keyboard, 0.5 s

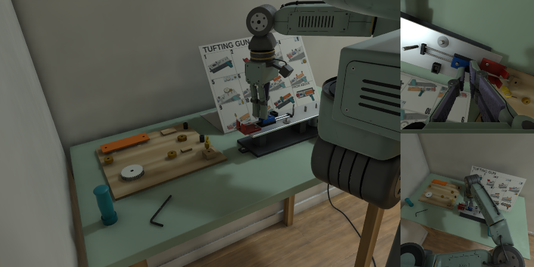R 148 346 779, 0 100 0, -70 0 -72, 8. Base. Camera 457, -4 46 89, 100 9 0

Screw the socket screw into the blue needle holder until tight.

> d6 w2 e59 x8
